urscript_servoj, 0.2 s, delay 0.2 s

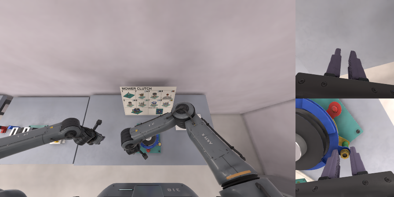R joints 61 -9 -114 97 -75 -30 139, 190 79 108, 0 -1 -100, -86 51 0, 26. L joints 75 73 -120 130 -56 -31 -72, 239 326 158, 0 0 -100, -50 -87 0, 20. Torso joints 642. Base. Head 0 67. Camera 218 0 901, 39 0 -92, 0 -100 0
servoj([1.0676, -0.1628, -1.9921, 1.6903, -1.3096, -0.5301, 2.4310]) # right
rq_move(184) # right
servoj([1.3035, 1.2795, -2.0925, 2.2713, -0.9724, -0.5346, -1.2499]) # left
rq_move(199) # left
set_torso([0.642])
set_base([0.000, 0.000, 0.0000])
set_head([-0.0008, 1.1692])

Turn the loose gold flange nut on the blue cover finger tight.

servoj([1.1912, -0.2322, -2.1093, 1.7088, -1.1836, -0.4208, 1.6463]) # right
servoj([1.3029, 1.2784, -2.0927, 2.2698, -0.9710, -0.5347, -1.2505]) # left
